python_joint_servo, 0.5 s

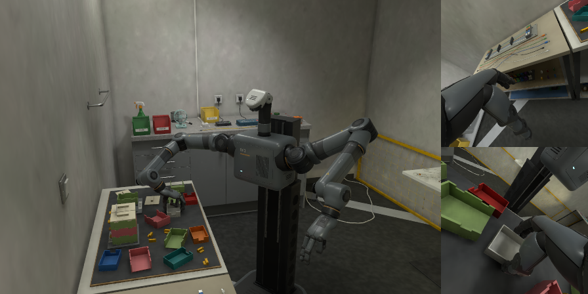R joints 20 85 -40 95 -65 93 51, 363 -343 853, -1 0 -100, -75 66 1, 62, tips 17 8 124, 27 86 125, 6 87 125, -14 43 56. L joints 50 136 -73 134 102 -23 10, 421 467 975, 0 0 -100, -100 9 0, 96, tips 17 13 122, 29 -106 123, 6 -107 125, -13 -40 67. Torso joints 622. Base. Camera 1412 898 1681, -72 -63 -29, -65 76 -1
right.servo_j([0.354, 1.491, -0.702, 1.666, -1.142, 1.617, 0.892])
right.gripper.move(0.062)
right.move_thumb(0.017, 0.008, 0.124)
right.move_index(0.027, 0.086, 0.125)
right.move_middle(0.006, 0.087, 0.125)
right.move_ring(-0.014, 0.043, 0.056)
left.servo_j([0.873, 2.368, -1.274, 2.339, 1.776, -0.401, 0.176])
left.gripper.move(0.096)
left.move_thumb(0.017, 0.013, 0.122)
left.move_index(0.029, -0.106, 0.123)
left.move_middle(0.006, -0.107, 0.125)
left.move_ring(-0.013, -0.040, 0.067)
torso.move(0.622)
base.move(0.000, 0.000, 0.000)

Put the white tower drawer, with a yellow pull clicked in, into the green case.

right.servo_j([0.354, 1.495, -0.700, 1.670, -1.140, 1.618, 0.894])
right.gripper.move(0.066)
right.move_thumb(0.017, 0.006, 0.124)
right.move_index(0.027, 0.087, 0.125)
right.move_middle(0.006, 0.089, 0.125)
right.move_ring(-0.013, 0.043, 0.056)
